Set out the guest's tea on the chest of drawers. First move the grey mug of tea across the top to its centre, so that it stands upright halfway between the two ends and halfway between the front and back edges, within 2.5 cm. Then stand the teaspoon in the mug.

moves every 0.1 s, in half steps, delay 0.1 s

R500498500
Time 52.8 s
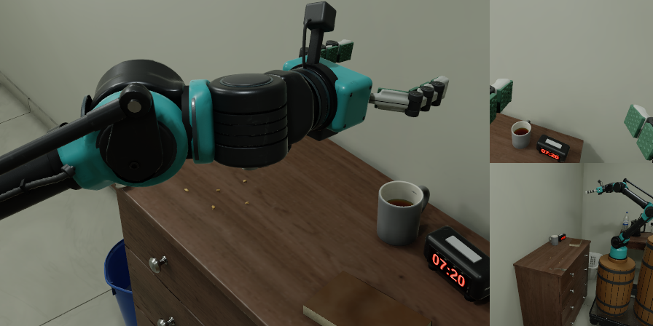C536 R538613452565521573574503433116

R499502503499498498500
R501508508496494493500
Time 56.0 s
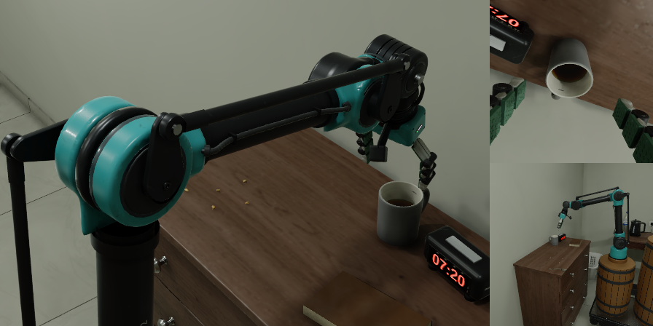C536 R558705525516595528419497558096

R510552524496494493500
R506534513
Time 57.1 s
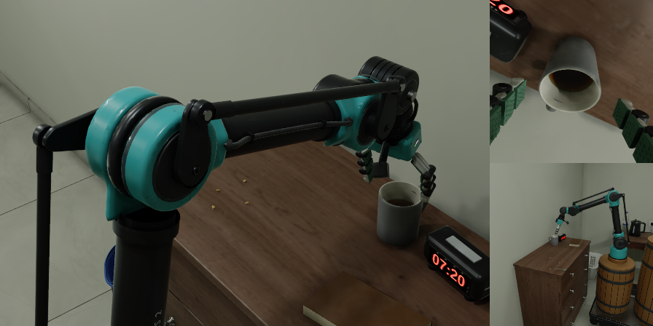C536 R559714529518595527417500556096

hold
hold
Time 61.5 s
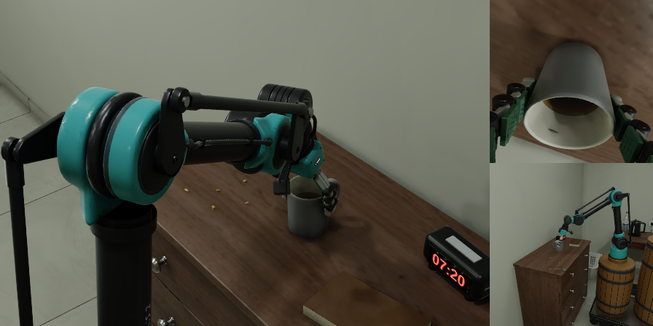C536 R521730540518595527417500556079

hold
hold
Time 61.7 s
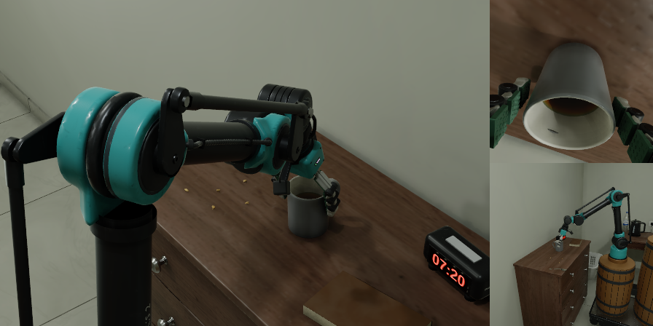C536 R521730540518595527417500556101

hold
hold
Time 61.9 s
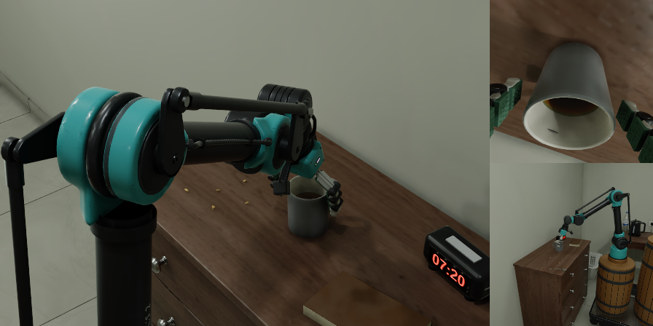C536 R521730540518595527417500556102

hold
hold
R497488497
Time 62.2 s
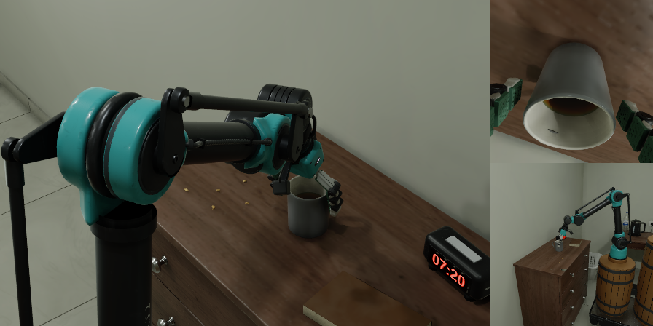C536 R521730540518595527417500556102

R495474491
R491452486
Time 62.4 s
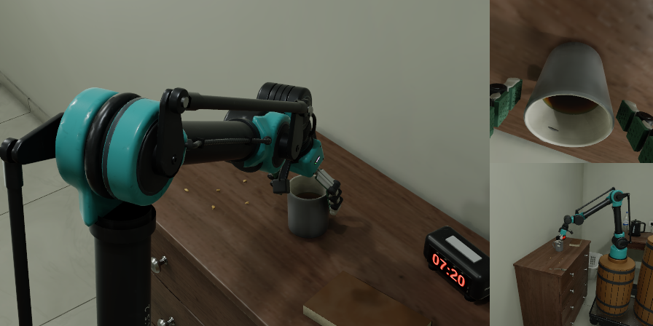C536 R520728539518595526417500556102

R486434481500496500500
R474424485500478500500
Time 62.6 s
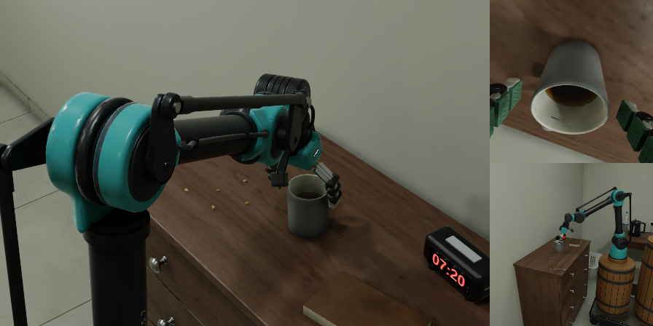C536 R519721537518595527416500555102

R464424493500460500460
R461442504502448499460
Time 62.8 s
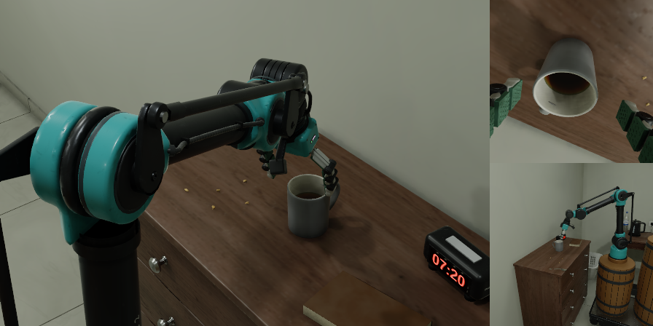C536 R516714537515595528411500546102

R461462510503442501460
R461474517501438502500
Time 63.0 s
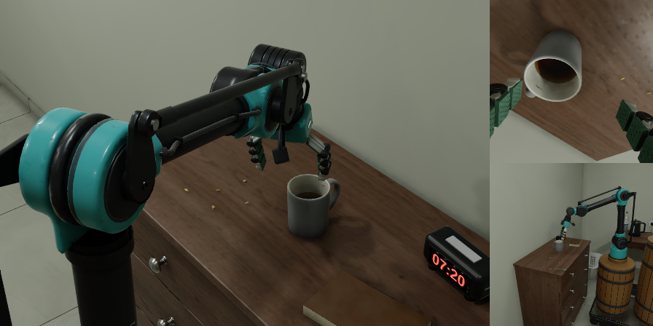C536 R511708538507595531402500522094

R462480518500438500460
R459484523500440500460
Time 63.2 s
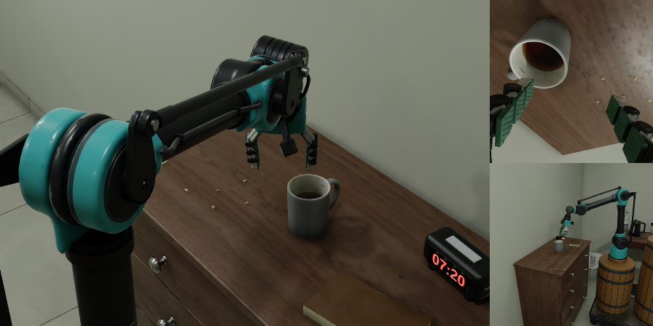C536 R507706540500595532400500498068

R456488527501440502472
R455492529501440502500
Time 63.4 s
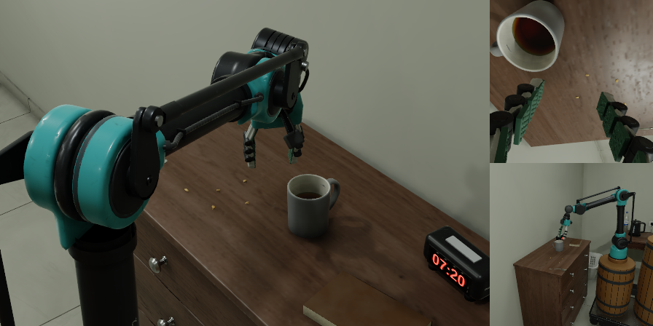C536 R502705543492595531403500475055

R451496532500440500500
R449498537500440500500
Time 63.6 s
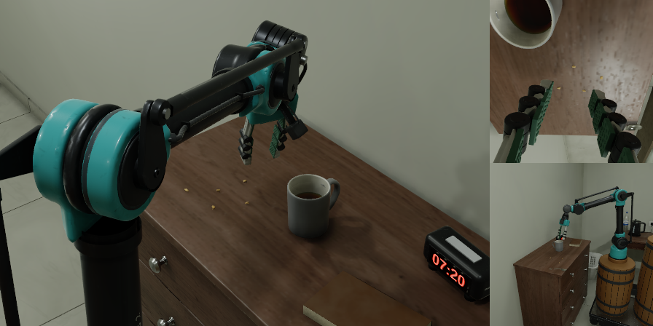C536 R497705546486595528411500454040

R447502538501440502500
R446504540501440502500
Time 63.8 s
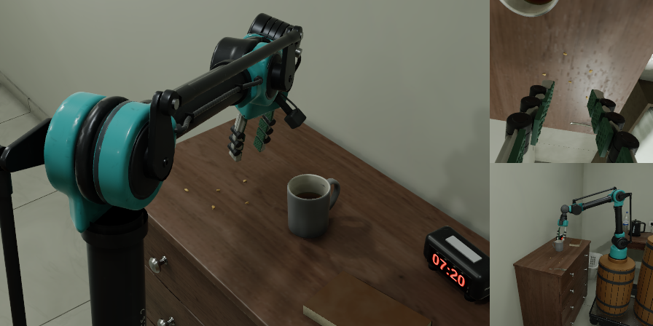C536 R491705551479595524424500435040

R446508542501440502500
R442510543501440502500
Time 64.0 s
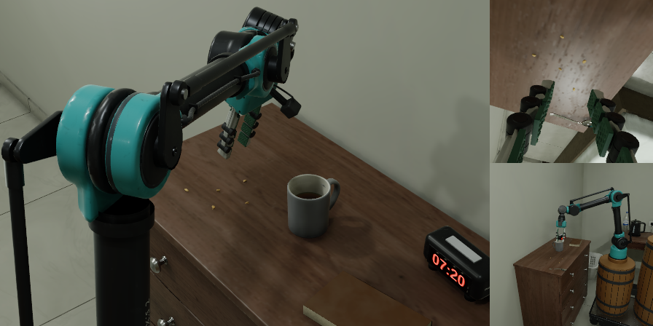C536 R485706556474595519441500419040

R443512545501440502500
R442516548500440500500
